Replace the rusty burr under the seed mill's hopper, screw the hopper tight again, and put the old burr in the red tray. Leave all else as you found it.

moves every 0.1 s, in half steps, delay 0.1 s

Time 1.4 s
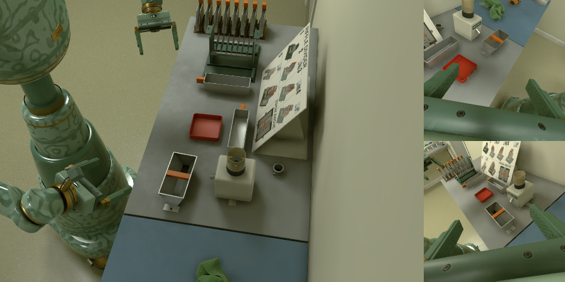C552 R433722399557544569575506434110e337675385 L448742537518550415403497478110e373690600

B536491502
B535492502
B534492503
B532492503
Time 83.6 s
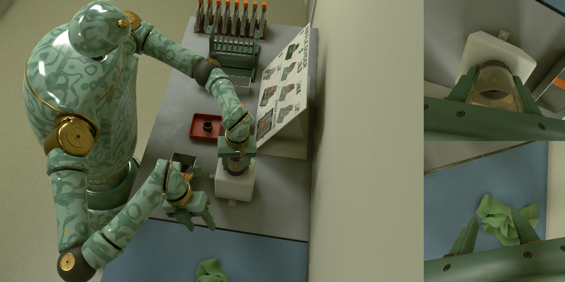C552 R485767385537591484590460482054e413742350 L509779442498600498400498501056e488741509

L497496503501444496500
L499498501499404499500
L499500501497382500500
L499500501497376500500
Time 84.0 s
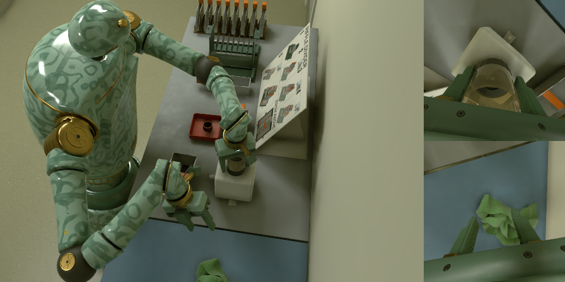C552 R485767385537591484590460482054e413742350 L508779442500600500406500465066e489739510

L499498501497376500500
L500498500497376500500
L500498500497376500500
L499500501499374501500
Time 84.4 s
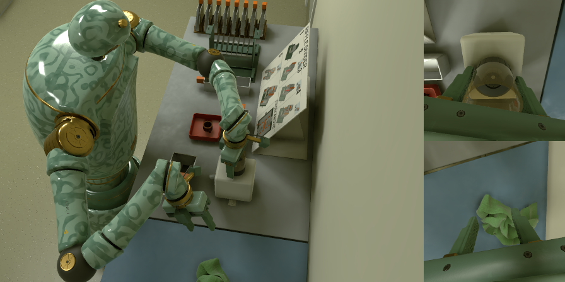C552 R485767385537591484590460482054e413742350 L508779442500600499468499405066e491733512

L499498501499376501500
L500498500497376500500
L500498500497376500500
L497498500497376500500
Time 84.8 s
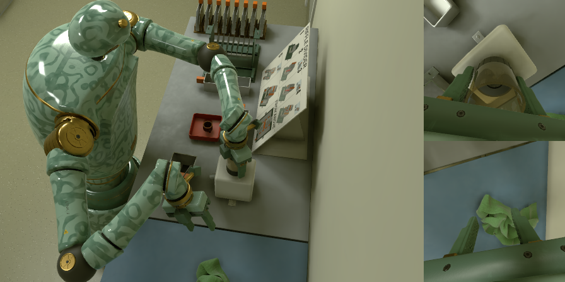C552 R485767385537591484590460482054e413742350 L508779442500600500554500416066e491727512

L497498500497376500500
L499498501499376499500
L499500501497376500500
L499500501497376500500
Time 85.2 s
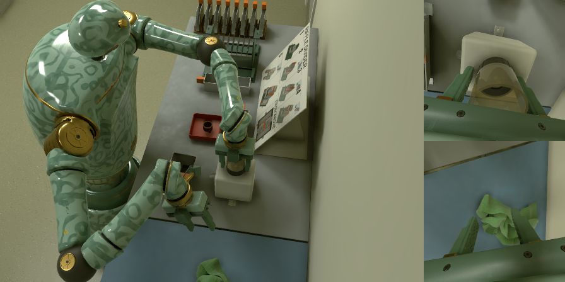C552 R485767385537591484590460482054e413742350 L508779442500600500599500490066e492721512

L499498501497376500500e496464493
L500498500497376500500
L500498500497376500500
L499498501497376500500
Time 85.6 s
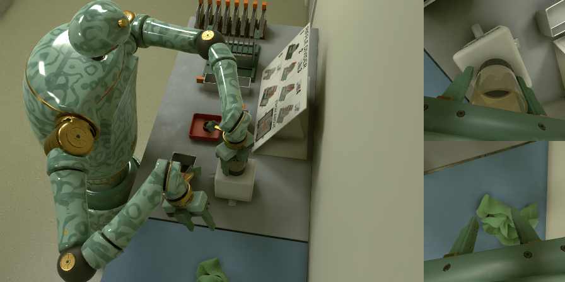C552 R485767385537591484590460482054e413742350 L508779442500600500570500571066e491714512

L499498501497376500500e490464488
L497498500497376500500
L500498500497376500500e491478492
L499500501497384500484
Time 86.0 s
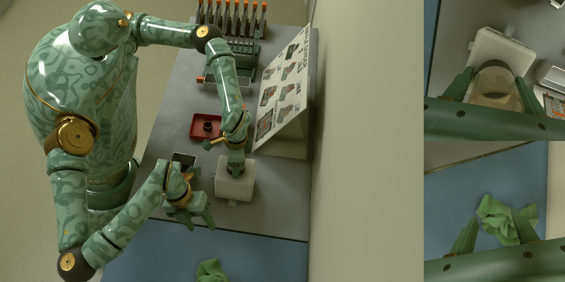C552 R485767385537591484590460482054e413742350 L508779442500600500489500599066e489707510

L499500501499426499500
L497498500500470500500
hold
hold
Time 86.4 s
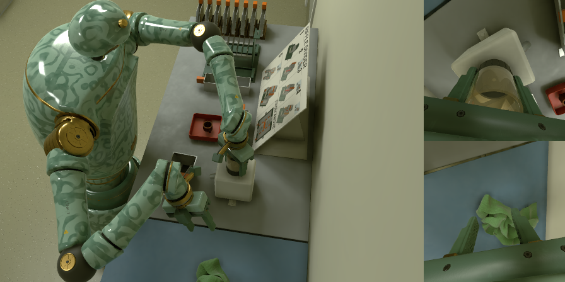C552 R485767385537592484590460482054e413742350 L508779442500600500438500578057e487705509

hold
L497498500500548500500
L497498500501596501500
L497498500503618500500
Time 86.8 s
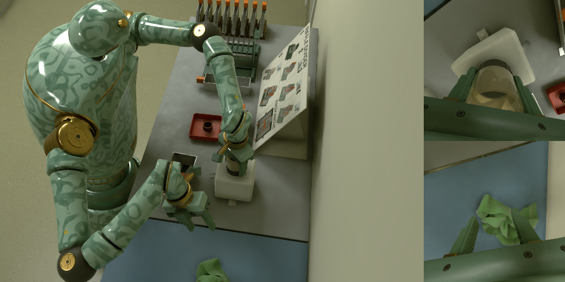C552 R485767385537592484590460482054e413742350 L508779442500600500446500584057e488706509

L497498500503620500500
L499498499503620500500
L499498499504620501500
L497498497506620500500
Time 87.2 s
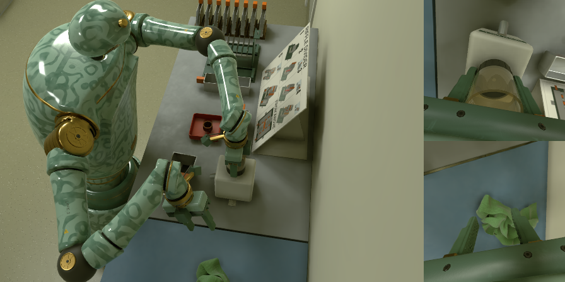C552 R485767386537591484590460482054e413742350 L508779443500600499527501596057e491713512

L498498496506620500500
L498498496504620498500
L497498494506620497500
L497498494506622497500
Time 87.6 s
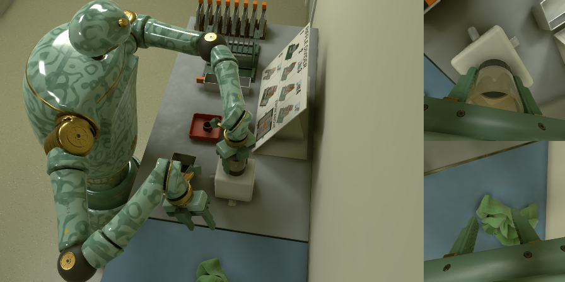C552 R485767386537591484590460482054e413742350 L508779443499600498590502544057e492720514

L497498494506622497500
L496496493504620496500
L496496493504620496500
L493496493503620494500
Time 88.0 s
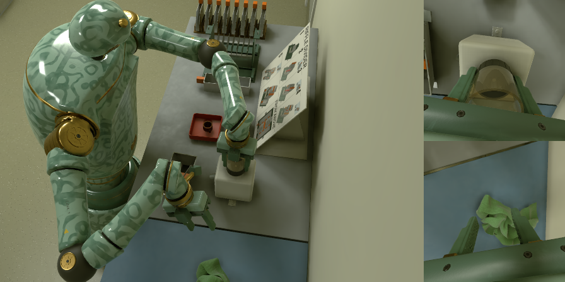C552 R485767386537592484590460482054e413742350 L509780443498600499592502462057e492726513

L493496493501616496500
L493496493501596496500
L491496495501574496500
L491496495500560497500
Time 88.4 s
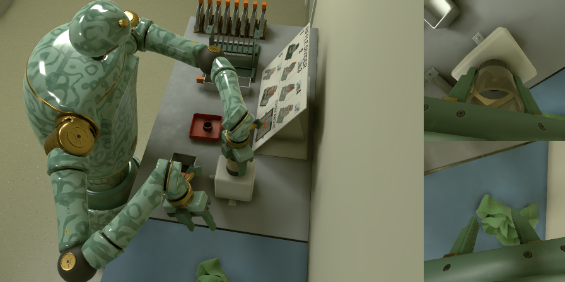C552 R485767386537592484590460482054e413742350 L509780443498600500539500408057e491731512

L491496495500558497500
L491496495501558499500
L491496497501558499500
L491496497501556499500
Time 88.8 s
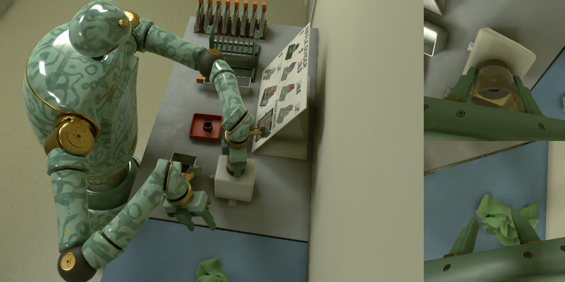C552 R485767386537592484590460482054e413742350 L509780443499600500498500400057e490734511

L491496497501556499500
L491496497501558499500
L491496497501558499500
L491496497501558499500
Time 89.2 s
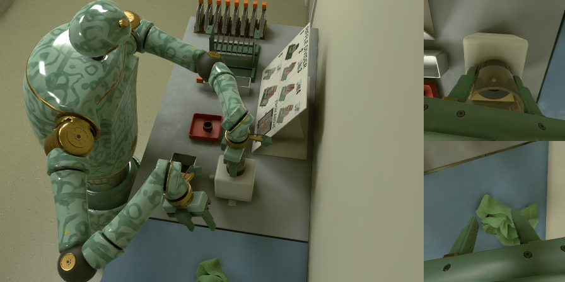C552 R485767385537592484590460482054e413742350 L509780442499600499460499408057e490736511

L493496499503556497500
L493496499503556497500
L493496499503558497500
L493496499503558497500
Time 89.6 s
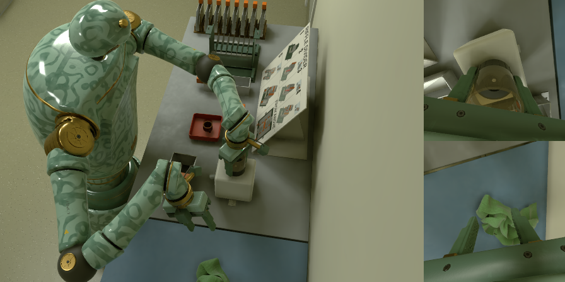C552 R485767385537592484590460482054e413742350 L509780442499600499428498431057e489739510

L494496500503556497500
L494496500503556497500
L494496500503558497500
L494496500504558496500
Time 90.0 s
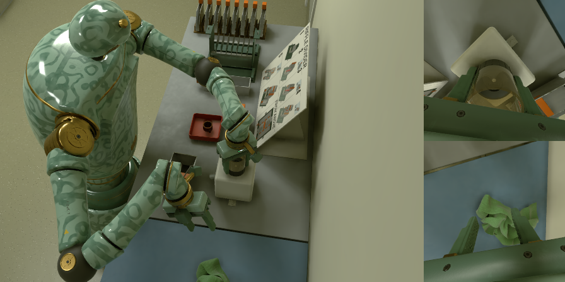C552 R485767385537592484590460482054e413742350 L509780442498600498407498464057e488741510

L494496500504558496500
L497498500500498500500
L499498499500478500504
hold
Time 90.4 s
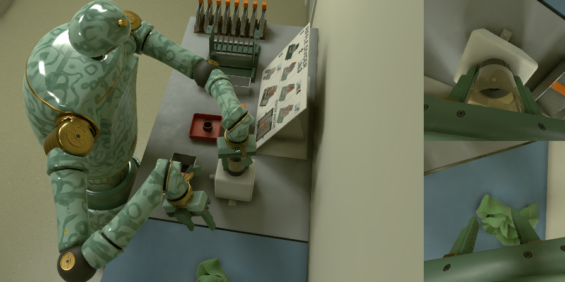C552 R485767386537592484590460482054e413742350 L509780442498600499401498489057e487742509

hold
hold
L497498500499506499500
L497498500499518499500
L497498500499530499500
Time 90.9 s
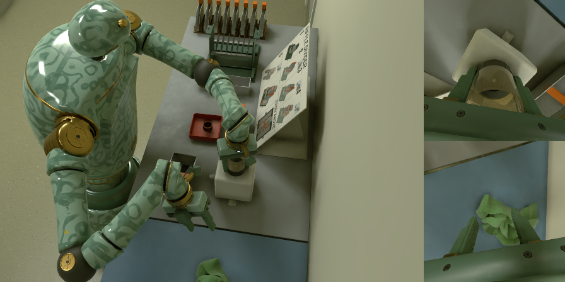C552 R485767385537592484590460482054e413742350 L509780442498600499401498484057e488742509

L497498500500532500500
L497498500501522499500
hold
hold
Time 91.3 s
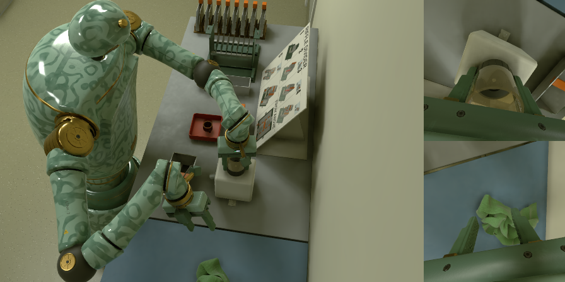C552 R485767385537592484590460482054e413742350 L509780442498600498400498499056e487743509

L499498501500506500523
hold
hold
hold
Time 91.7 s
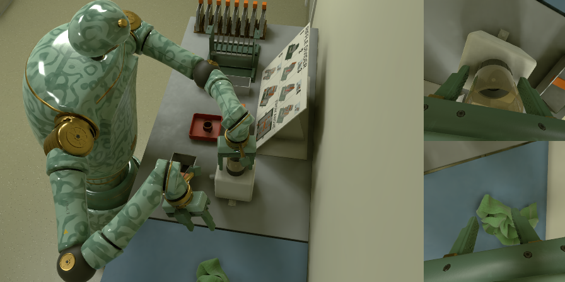C552 R485767385537591484590460482054e413742350 L508780442497600498400497501079e487743509

hold
hold
L497470500
L497440500
L499418501e514430502
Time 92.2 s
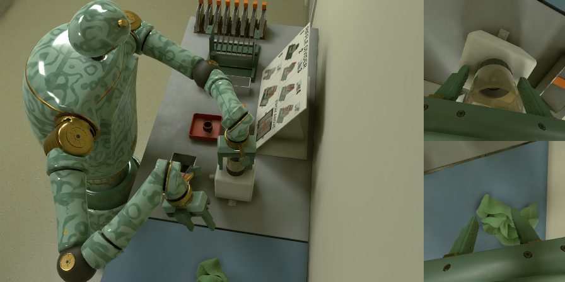C552 R485767385537592484590460482054e413742350 L508778442498600498400498501079e488742509

L500412503498500496500e514424508
L499408510490500488500
L494414521478500477500
L486438553472500468500
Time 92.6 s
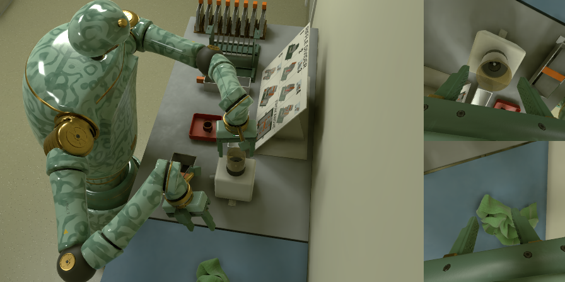C552 R485767385537591484590460482054e413742350 L508760443502600496400502501079e491728511

L477466580471500467500
L473484584474500470500
L476488569478500477500
L485494539488500486500
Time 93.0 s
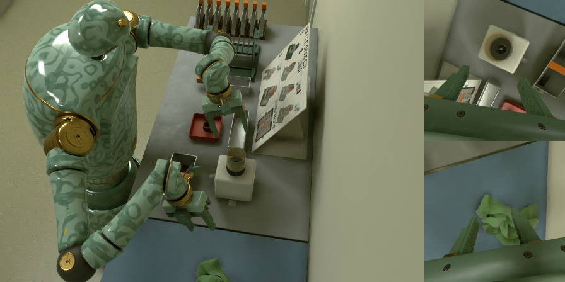C552 R485767386537591484590460482054e413742350 L504751456524594476403525499079e497731533

L495498514
hold
hold
hold
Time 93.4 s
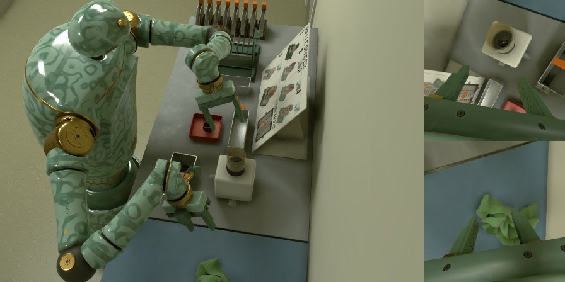C552 R485767385537592484590460482054e413742350 L503751461530591472405531497079e497733540

hold
hold
hold
hold
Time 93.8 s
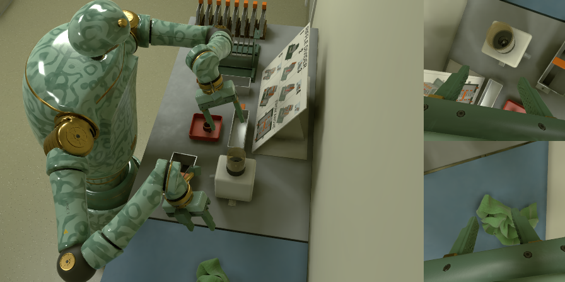C552 R485767385537591484590460482054e413742350 L503751461530591472405531497079e497733540

hold
hold
hold
hold
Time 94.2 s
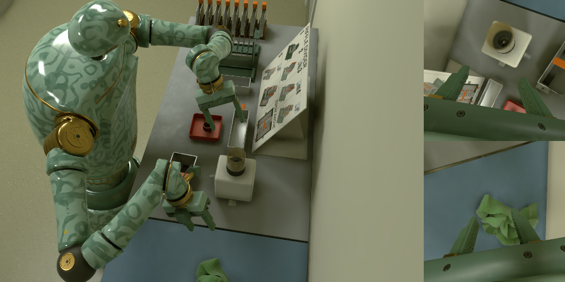C552 R485767385537591484590460482054e413742350 L503751461530591472405531497079e497733540

done
